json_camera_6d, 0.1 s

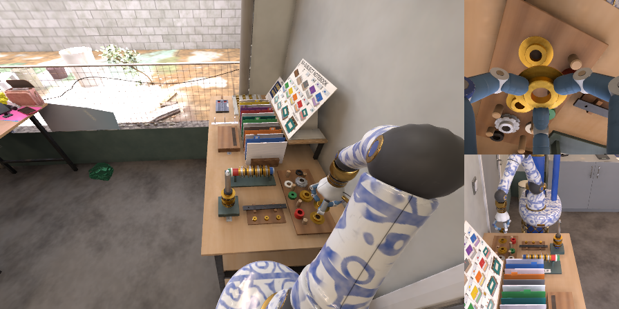R 344 197 718, 0 73 68, -100 -3 3, 30, tips 0 -23 132, 20 11 132, -20 11 132. Base. Camera 735, 0 -74 -68
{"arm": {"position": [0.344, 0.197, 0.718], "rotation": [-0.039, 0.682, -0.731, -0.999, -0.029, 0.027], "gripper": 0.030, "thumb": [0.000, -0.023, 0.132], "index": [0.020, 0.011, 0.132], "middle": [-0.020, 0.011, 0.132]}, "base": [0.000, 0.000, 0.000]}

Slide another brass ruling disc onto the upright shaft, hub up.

{"arm": {"position": [0.314, 0.160, 0.689], "rotation": [-0.039, 0.678, -0.734, -0.999, -0.031, 0.024], "gripper": 0.015, "thumb": [0.000, -0.017, 0.128], "index": [0.008, 0.005, 0.125], "middle": [-0.008, 0.005, 0.125]}, "base": [0.000, 0.000, 0.000]}
